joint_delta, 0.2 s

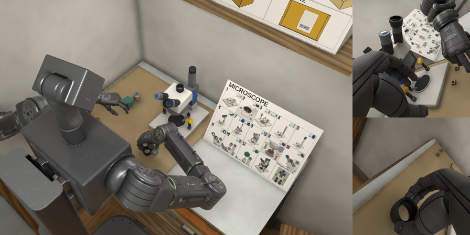R joints 43 22 -78 101 65 -58 -32, 350 66 46, 0 0 -100, -18 98 0, 35, tips 13 15 104, 20 62 106, 6 63 105, -8 33 50, -18 33 45. L joints -29 47 12 129 85 -45 -44, 372 223 157, 27 -32 -91, -58 70 -42, 38, tips 12 -14 105, 20 -65 105, 5 -65 105, -8 -34 55, -18 -32 50. Torso joints 774. Base. Camera -182 -554 1278, 47 40 -78, 64 -76 0

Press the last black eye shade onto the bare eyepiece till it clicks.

R507502504511504491508485t501515497i499492499m500492498r500501498l500501498 L500500500500500500500501t500500500i500500500m500501500r500499499l500500499 B500500500
